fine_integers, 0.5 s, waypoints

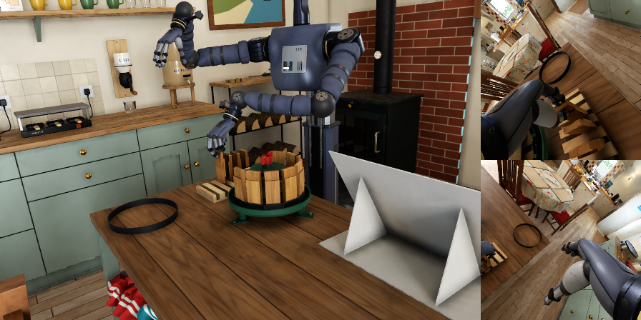R 531 -303 495, 0 0 -100, 100 0 0, 96, tips 15 -12 123, 21 106 124, 4 106 125, -13 107 122, -28 104 102. L 548 -85 148, 0 0 -100, -96 28 0, 7, tips 15 -35 124, 24 -58 126, 6 -57 125, -10 -40 62, -21 -40 56. Base. Camera 1549 895 560, -72 -63 -30, -64 77 -7
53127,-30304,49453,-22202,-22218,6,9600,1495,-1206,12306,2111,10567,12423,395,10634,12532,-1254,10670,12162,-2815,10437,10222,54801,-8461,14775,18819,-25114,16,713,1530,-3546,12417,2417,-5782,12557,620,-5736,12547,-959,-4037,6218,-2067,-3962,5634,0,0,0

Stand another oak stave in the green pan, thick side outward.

53104,-30277,49470,-22203,-22221,5,9600,1492,-1200,12307,2113,10562,12425,393,10631,12533,-1256,10666,12164,-2816,10434,10224,58174,-3913,19445,22139,-22274,21,0,1692,-5049,11880,2225,-4968,12240,611,-4907,12251,-952,-4029,5770,-2068,-3967,5314,-1,0,2
